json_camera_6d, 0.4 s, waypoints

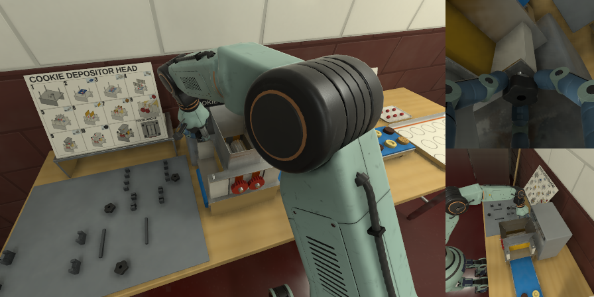R -79 -50 670, 10 50 86, -60 -66 45, 29, tips 0 -21 146, 20 12 146, -20 12 146. Base. Camera 1437, 0 -71 -70
{"arm": {"position": [-0.079, -0.050, 0.670], "rotation": [-0.797, 0.561, -0.226, -0.595, -0.663, 0.454], "gripper": 0.029, "thumb": [0.000, -0.021, 0.146], "index": [0.020, 0.012, 0.146], "middle": [-0.020, 0.012, 0.146]}, "base": [0.000, 0.000, 0.000]}

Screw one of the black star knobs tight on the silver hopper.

{"arm": {"position": [-0.080, -0.049, 0.672], "rotation": [-0.920, 0.388, -0.048, -0.350, -0.763, 0.543], "gripper": 0.015, "thumb": [0.000, -0.009, 0.141], "index": [0.004, 0.004, 0.138], "middle": [-0.006, 0.004, 0.140]}, "base": [0.000, 0.000, 0.000]}
